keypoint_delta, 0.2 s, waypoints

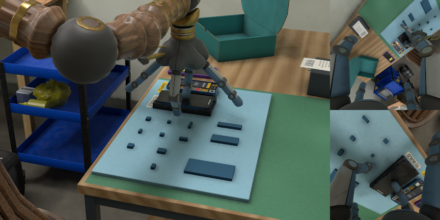R 51 584 1149, 2 100 4, 28 -5 96, 70, tips 0 -48 179, 145 0 158, 1 42 177, -146 0 157. L 230 180 1304, 0 100 0, -22 0 -98, 195, tips 0 110 179, 110 0 179, 0 -110 179, -110 0 179. Camera 629, 0 47 88, 100 -1 0

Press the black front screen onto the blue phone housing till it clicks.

R501494505489496462506504520t500500500i500500500m497531507r500500500 L502501501500499499500499499
